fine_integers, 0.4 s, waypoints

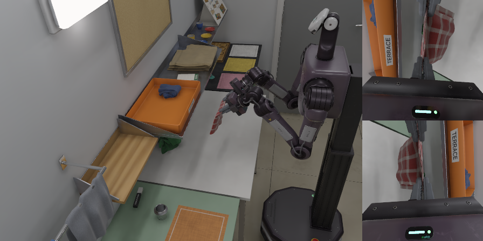R 508 44 365, 71 40 -58, 63 0 78, 4. L 507 146 365, 77 -14 -63, -63 0 -77, 3. Base. Camera 258 1483 1324, 27 -76 -59, -96 -28 -8
50813,4370,36518,15980,19559,12204,384,50731,14631,36495,-16673,17881,-9392,304,0,0,0

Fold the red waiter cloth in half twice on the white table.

52499,6706,43345,15119,18985,12709,103,52458,16878,43343,-15975,17314,-9973,7,5,-4,0
